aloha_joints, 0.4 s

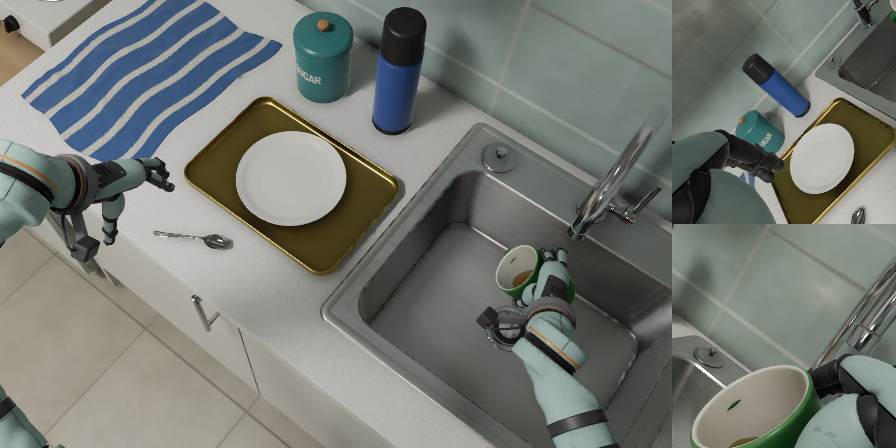R joints 103 43 -76 73 72 -53 81, 727 -34 131, 30 29 -91, 94 7 33, 72, tips 13 -3 104, 17 83 106, 3 81 106. L joints 20 111 41 99 147 -120 68, 396 399 326, 0 0 -100, -100 0 0, 81, tips 13 10 103, 18 -89 104, 3 -90 105. Torso joints 183. Camera 206 -46 1088, 38 28 -88, 61 -79 2
[0.349, 1.942, 0.709, 1.730, 2.573, -2.100, 1.182, 1.00, 0.013, 0.010, 0.103, 0.018, -0.089, 0.104, 0.003, -0.090, 0.105, 1.802, 0.753, -1.320, 1.274, 1.253, -0.930, 1.407, 0.89, 0.013, -0.003, 0.104, 0.017, 0.083, 0.106, 0.003, 0.081, 0.106, 0.183]

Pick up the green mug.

[0.351, 1.941, 0.710, 1.730, 2.574, -2.103, 1.184, 1.00, 0.013, 0.010, 0.103, 0.018, -0.089, 0.104, 0.003, -0.090, 0.105, 1.872, 0.708, -1.407, 1.285, 1.162, -1.032, 1.362, 0.70, 0.015, 0.040, 0.099, 0.017, 0.060, 0.108, 0.003, 0.061, 0.103, 0.183]
